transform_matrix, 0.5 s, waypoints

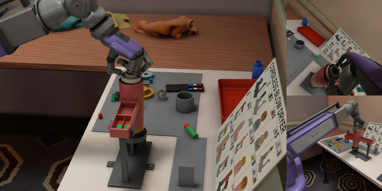R 660 150 235, -4 -3 -100, 98 21 -4, 17, tips 17 22 105, 17 75 105, 7 33 70, -8 29 63, -17 31 56. Base. Camera 1076 -865 795, -31 82 -49, 94 33 -4
matrix: -0.208 0.977 -0.038 0.660 0.978 0.207 -0.028 0.150 -0.020 -0.043 -0.999 0.235; gripper: 0.017; thumb: 0.017 0.022 0.105; index: 0.017 0.075 0.105; middle: 0.007 0.033 0.070; ring: -0.008 0.029 0.063; little: -0.017 0.031 0.056
base: 0.000 0.000 0.000

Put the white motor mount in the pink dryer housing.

matrix: -0.208 0.977 -0.042 0.660 0.978 0.207 -0.030 0.150 -0.020 -0.047 -0.999 0.225; gripper: 0.002; thumb: 0.017 0.027 0.103; index: 0.017 0.070 0.103; middle: 0.007 0.033 0.069; ring: -0.008 0.028 0.063; little: -0.017 0.031 0.057
base: 0.000 0.000 0.001
